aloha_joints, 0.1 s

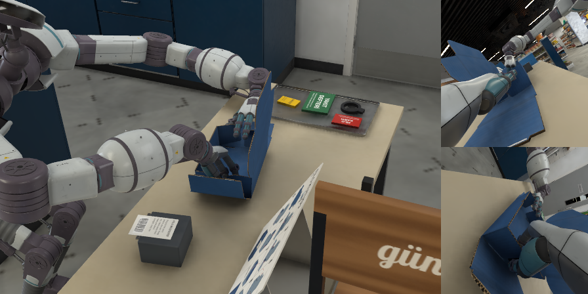R joints 133 45 -105 102 87 -38 -38, 825 -85 29, 48 -10 -87, 6 100 -8, 1, tips 22 46 153, 30 68 154, 5 65 155. L joints 101 49 -71 72 147 -67 -87, 815 210 -19, 1 -56 -83, -3 82 -56, 36, tips 73 -128 92, 38 -177 120, 7 -191 124. Torso joints 277. Base. Camera 1119 -1366 1084, -20 80 -57, 98 21 -4
[1.757, 0.860, -1.232, 1.254, 2.560, -1.176, -1.526, 0.30, 0.073, -0.128, 0.092, 0.038, -0.177, 0.120, 0.007, -0.191, 0.124, 2.325, 0.777, -1.824, 1.779, 1.525, -0.663, -0.658, 0.00, 0.022, 0.046, 0.153, 0.030, 0.068, 0.154, 0.005, 0.065, 0.155, 0.277, 0.000, 0.000, 0.000]

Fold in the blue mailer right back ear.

[1.764, 0.861, -1.254, 1.268, 2.521, -1.150, -1.513, 0.17, 0.072, -0.128, 0.091, 0.044, -0.172, 0.125, 0.000, -0.184, 0.131, 2.322, 0.774, -1.823, 1.772, 1.533, -0.665, -0.665, 0.02, 0.023, 0.045, 0.153, 0.030, 0.070, 0.154, 0.005, 0.067, 0.155, 0.277, 0.000, 0.000, 0.000]
